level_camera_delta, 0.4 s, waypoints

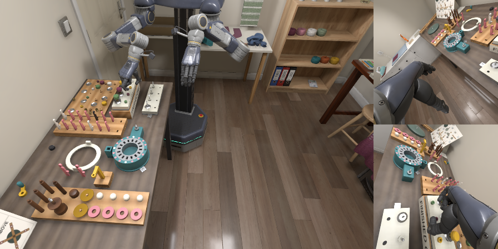R -278 625 864, 0 100 0, -58 0 -82, 29, tips 16 16 107, 16 78 108, 6 43 74, -10 40 66, -21 39 59. L 7 531 830, 0 100 0, 27 0 96, 96, tips 15 12 123, 21 -106 124, 4 -106 125, -13 -107 122, -28 -104 102. Base. Camera 1629, 1 72 69, 100 -1 0

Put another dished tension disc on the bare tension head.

R349507516500517500501t500500500i501500500m500500499r500500500l500500500 L499500500500500500500 B500500500
